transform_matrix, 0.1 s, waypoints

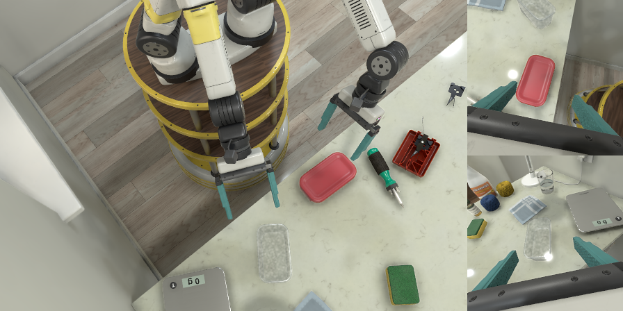R 676 -154 150, 72 -16 -68, -23 -97 -3, 110. L 615 133 134, 15 -45 -88, -97 -24 -5, 110. Camera 991 -247 1257, -38 9 -92, 44 89 -9
right matrix: 0.652 -0.235 0.721 0.676 -0.178 -0.972 -0.155 -0.154 0.737 -0.027 -0.675 0.150; gripper: 0.110
left matrix: 0.188 -0.970 0.152 0.615 -0.859 -0.237 -0.454 0.133 0.476 -0.045 -0.878 0.134; gripper: 0.110

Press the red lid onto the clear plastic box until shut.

right matrix: 0.615 -0.397 0.681 0.701 -0.263 -0.918 -0.297 -0.116 0.743 0.003 -0.669 0.089
left matrix: 0.138 -0.988 0.069 0.651 -0.893 -0.154 -0.422 0.125 0.428 -0.004 -0.904 0.086
